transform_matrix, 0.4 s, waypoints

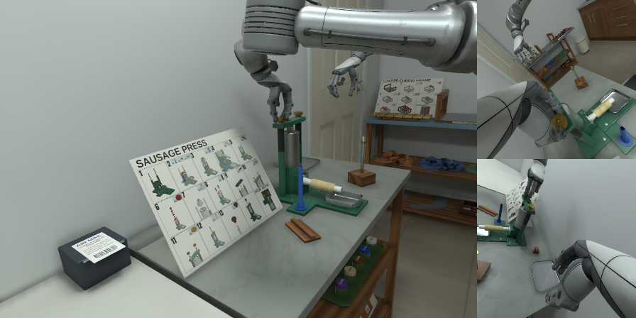R 614 -381 1054, 0 -1 -100, 71 70 -1, 45, tips 14 20 134, 25 81 135, 7 81 135, -11 43 71. L 645 61 1030, 1 0 -100, 14 99 0, 23, tips 15 -30 134, 26 -69 136, 7 -69 135, -12 -46 60. Base. Camera 108 899 1202, 63 -72 -30, -77 -64 -7
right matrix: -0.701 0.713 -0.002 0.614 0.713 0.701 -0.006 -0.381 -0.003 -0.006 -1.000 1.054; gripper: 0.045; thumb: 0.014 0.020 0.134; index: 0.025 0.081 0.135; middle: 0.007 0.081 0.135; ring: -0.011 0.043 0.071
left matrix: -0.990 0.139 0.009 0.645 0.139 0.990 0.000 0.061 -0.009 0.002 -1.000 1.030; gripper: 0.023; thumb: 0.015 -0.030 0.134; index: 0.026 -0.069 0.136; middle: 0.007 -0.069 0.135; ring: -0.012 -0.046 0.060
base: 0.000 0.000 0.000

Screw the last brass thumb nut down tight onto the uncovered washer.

right matrix: -0.701 0.713 -0.002 0.613 0.713 0.701 -0.004 -0.382 -0.001 -0.005 -1.000 1.054; gripper: 0.044; index: 0.026 0.081 0.135; ring: -0.011 0.043 0.072
left matrix: -0.949 0.315 -0.001 0.644 0.315 0.949 -0.003 0.060 0.000 -0.003 -1.000 1.030; gripper: 0.008; thumb: 0.016 -0.045 0.130; index: 0.025 -0.061 0.134; middle: 0.007 -0.066 0.134
